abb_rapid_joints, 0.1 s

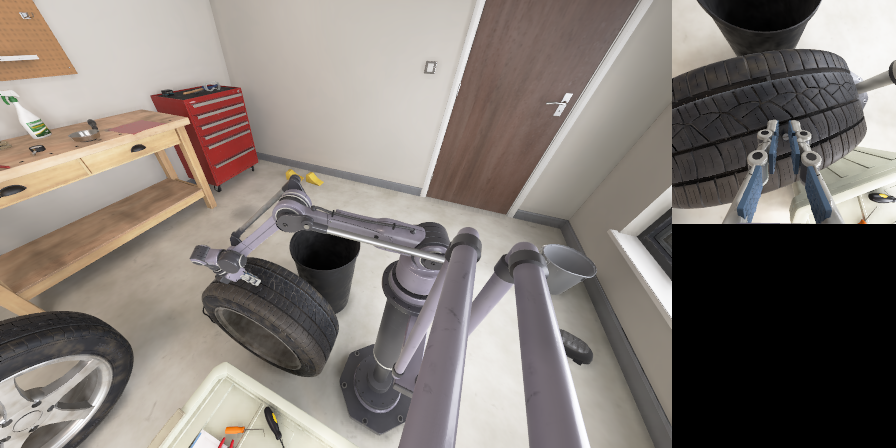R joints -16 79 134 -20 109 -63, 535 75 689, -22 -41 -89, -96 27 11, 13. Camera 37 403 1396, 33 -69 -64, -90 -43 0
MoveAbsJ [-16.3,78.7,134.4,-20.3,108.8,-63.0], vmax, fine, tool0;
g_MoveTo 12.8;

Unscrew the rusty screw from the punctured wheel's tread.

MoveAbsJ [-15.0,79.3,132.4,-17.3,110.8,-57.3], vmax, fine, tool0;
g_MoveTo 13.0;
